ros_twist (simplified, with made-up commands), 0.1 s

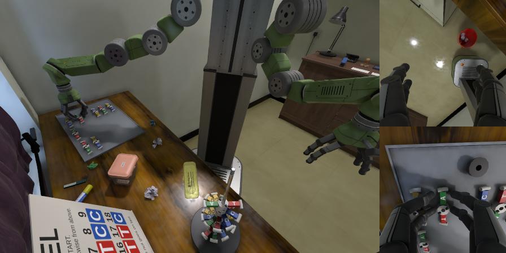R 263 -743 22, 2 5 -100, -86 50 0, 29, tips 18 -23 147, 18 23 146, -18 23 146, -18 -23 146. L 358 388 157, 0 0 -100, 0 -100 0, 126, tips 18 74 147, 18 -74 147, -18 -74 147, -18 74 147. Base. Camera 840 27 579, -76 -19 -63, -27 96 3

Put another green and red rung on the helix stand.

right_twist: {linear: {x: 0.001, y: -0.002, z: -0.004}, angular: {x: 0.00, y: 0.00, z: 0.00}}
right_gripper: {position: 0.024}
right_thumb: {thumb_x: 0.000, thumb_y: 0.046, thumb_z: -0.001}
right_index: {index_x: 0.000, index_y: -0.041, index_z: -0.001}
right_middle: {middle_x: 0.000, middle_y: -0.057, middle_z: 0.001}
right_ring: {ring_x: 0.000, ring_y: 0.045, ring_z: -0.001}
left_twist: {linear: {x: 0.000, y: 0.000, z: 0.000}, angular: {x: 0.00, y: 0.00, z: 0.00}}
left_gripper: {position: 0.126}
left_thumb: {thumb_x: 0.000, thumb_y: 0.000, thumb_z: 0.000}
left_index: {index_x: 0.000, index_y: 0.000, index_z: 0.000}
left_middle: {middle_x: 0.000, middle_y: 0.000, middle_z: 0.000}
left_ring: {ring_x: 0.000, ring_y: 0.000, ring_z: 0.000}
cmd_vel: {linear: {x: 0.000, y: 0.000}, angular: {z: 0.00}}
